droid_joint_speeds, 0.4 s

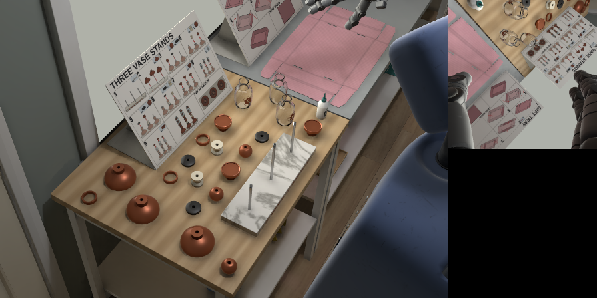R joints 48 86 -39 105 -62 17 46, 728 -569 333, 47 47 -75, 23 76 61, 152, tips 0 -92 177, 15 90 178, -15 90 178. Torso joints 774. Base. Camera -178 660 1399, 50 -45 -74, -66 -75 1

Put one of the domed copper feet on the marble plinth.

[0.59, -0.16, -0.57, 0.02, -0.04, 0.03, -0.08, 0.00, 0.000, 0.000, 0.000, 0.000, 0.000, 0.000, 0.000, 0.000, 0.000, -0.005, 0.000, 0.000, 0.000]
